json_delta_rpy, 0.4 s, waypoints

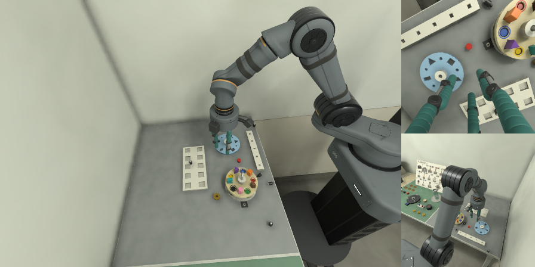R 531 -145 84, 0 0 -100, -32 95 0, 48. Base. Camera 597 338 711, 3 -67 -74, -100 5 -9

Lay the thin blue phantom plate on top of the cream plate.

{"arm": {"position": {"x": -22.6, "y": -64.8, "z": -27.9}, "rotation": {"roll": -0.3, "pitch": -0.1, "yaw": -8.3}}, "base": {"forward": 0.0, "left": 0.1, "turn_left": 0.0}}
